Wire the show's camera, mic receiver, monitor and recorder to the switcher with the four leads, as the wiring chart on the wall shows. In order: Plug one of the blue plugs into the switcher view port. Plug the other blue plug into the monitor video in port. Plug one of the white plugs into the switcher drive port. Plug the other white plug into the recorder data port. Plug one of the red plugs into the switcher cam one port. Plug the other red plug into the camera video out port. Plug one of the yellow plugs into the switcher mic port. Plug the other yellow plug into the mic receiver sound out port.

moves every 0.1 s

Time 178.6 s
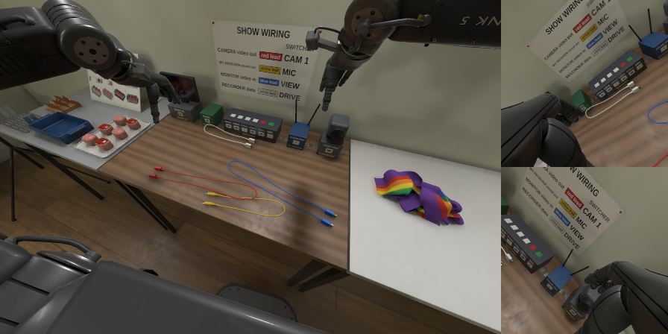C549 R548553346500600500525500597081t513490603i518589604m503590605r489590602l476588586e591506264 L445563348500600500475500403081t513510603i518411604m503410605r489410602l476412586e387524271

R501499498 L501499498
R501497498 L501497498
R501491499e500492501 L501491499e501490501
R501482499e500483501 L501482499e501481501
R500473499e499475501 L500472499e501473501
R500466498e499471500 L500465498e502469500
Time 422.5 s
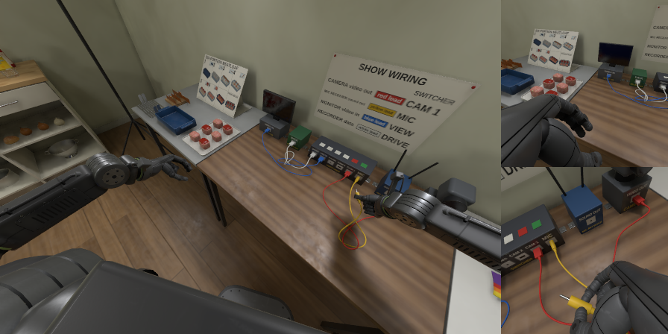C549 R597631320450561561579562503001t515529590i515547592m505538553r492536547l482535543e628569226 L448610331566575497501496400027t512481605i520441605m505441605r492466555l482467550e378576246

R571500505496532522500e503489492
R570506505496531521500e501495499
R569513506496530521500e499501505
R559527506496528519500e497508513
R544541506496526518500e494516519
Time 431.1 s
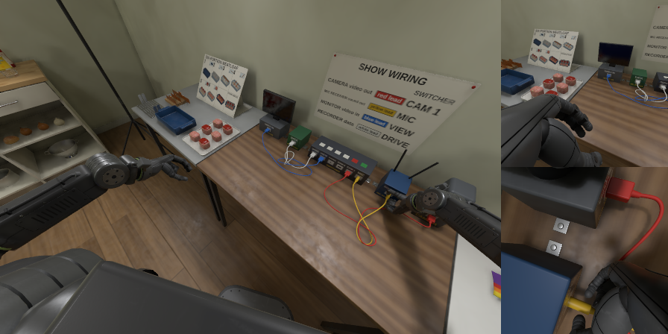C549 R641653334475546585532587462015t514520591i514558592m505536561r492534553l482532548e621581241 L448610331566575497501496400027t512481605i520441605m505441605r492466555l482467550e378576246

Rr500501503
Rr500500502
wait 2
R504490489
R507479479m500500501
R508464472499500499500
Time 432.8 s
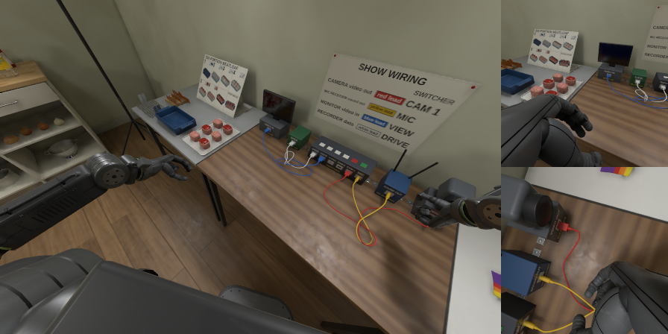C549 R629618307477550583536584459014t514520591i514558592m505536563r492534556l482532550e630558208 L448610331566575497501496400027t512481605i520441605m505441605r492466555l482467550e378576246

hold
hold
R498499497
R499499498500500500500
hold
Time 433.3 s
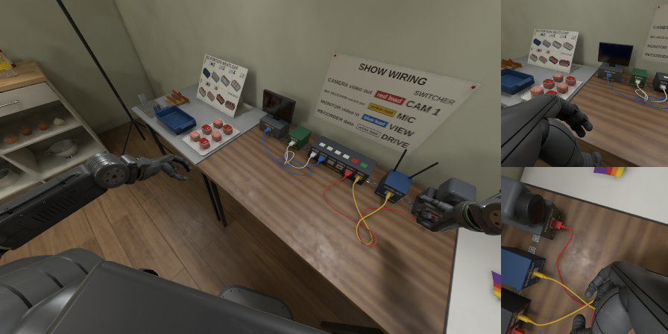C549 R626616304477551583536584459014t514520591i514558592m505536563r492534556l482532550e629557205 L448610331566576497501496400027t512481605i520441605m505441605r492466555l482467550e378576246

hold
hold
hold
hold
hold
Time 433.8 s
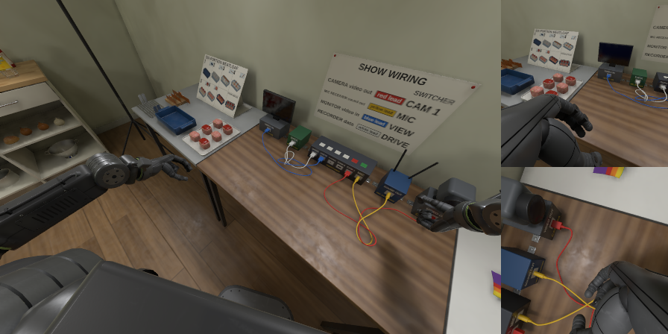C549 R625616304477551583536584459014t514520591i514558592m505536563r492534556l482532550e629556205 L448610331566575497501496400027t512481605i520441605m505441605r492466555l482467550e378576246

hold
hold
hold
hold
hold
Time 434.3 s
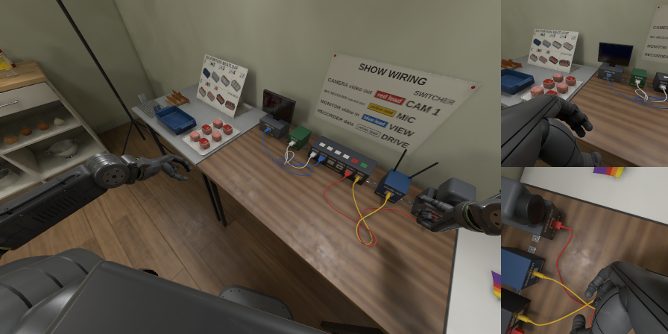C549 R625616304477551583536584459014t514520591i514558592m505536563r492534556l482532550e629556205 L448610331566575497501496400027t512481605i520441605m505441605r492466555l482467550e378576246

done
